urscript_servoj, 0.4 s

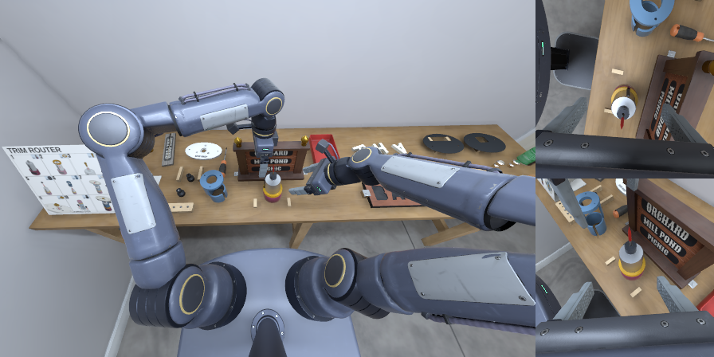R joints 23 -4 21 134 31 32 97, 357 -130 236, 36 54 -76, 81 -58 -3, 92. L joints -3 50 56 83 -51 95 -18, 431 0 257, -5 11 -99, 99 10 -4, 108. Torso joints 588. Base. Head -3 56. Camera 43 -4 729, 55 -3 -83, -6 -100 0
servoj([0.3943, -0.0725, 0.3709, 2.3372, 0.5453, 0.5649, 1.6962]) # right
rq_move(43) # right
servoj([-0.0609, 0.8642, 0.9772, 1.4556, -0.8843, 1.6573, -0.3080]) # left
rq_move(5) # left
set_torso([0.588])
set_base([0.000, 0.000, 0.0000])
set_head([-0.0561, 0.9825])

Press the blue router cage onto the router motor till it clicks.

servoj([0.4705, 0.3244, 0.7158, 2.4777, 0.6835, -0.2533, 1.7120]) # right
servoj([-0.0538, 0.8062, 0.8866, 1.4332, -0.7765, 1.6978, 0.1003]) # left
set_torso([0.587])
set_base([0.000, 0.000, -0.0001])
